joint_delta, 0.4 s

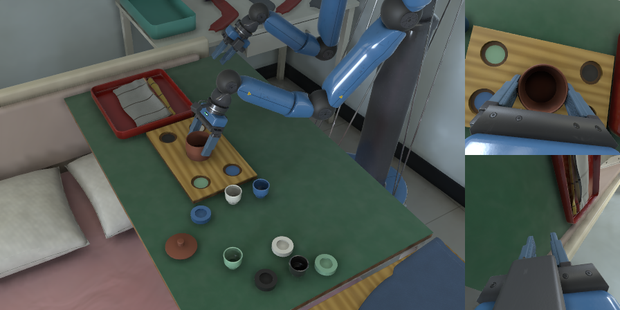R joints 4 -6 134 3 -86 -93, 502 -235 87, 67 0 -75, 75 0 67, 33. L joints -6 26 92 -10 -91 -161, 669 197 56, 45 13 -88, 28 -96 0, 85. Torso joints 547. Base. Camera 884 1376 1097, -20 -71 -67, -97 25 2

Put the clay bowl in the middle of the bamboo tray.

L500497498500504501493 B500500500
